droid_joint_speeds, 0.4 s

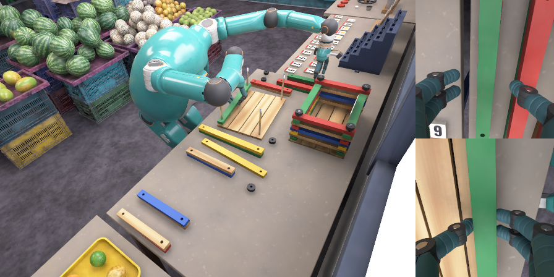R joints 121 46 -77 127 -83 85 111, 341 -16 847, -2 1 -100, -100 6 2, 22, tips 0 -20 145, 12 20 146, -12 19 146. L joints 114 60 -75 58 -86 93 -74, 660 296 867, 0 1 -100, -14 -99 -1, 62, tips 0 40 145, 12 -39 147, -12 -39 147. Torso joints 356. Base. Camera 745 -940 1585, -39 61 -69, 89 45 -10

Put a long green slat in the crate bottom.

[-0.07, -0.03, -0.06, 0.00, -0.11, -0.04, 0.01, 0.94, 0.000, 0.000, 0.000, 0.000, 0.000, 0.000, 0.000, 0.000, 0.000, 0.00, 0.00, 0.00, -0.01, 0.00, 0.00, 0.00, 0.51, 0.000, 0.000, 0.000, 0.000, 0.000, 0.000, 0.000, 0.000, 0.000, 0.000, 0.000, 0.000, 0.000]
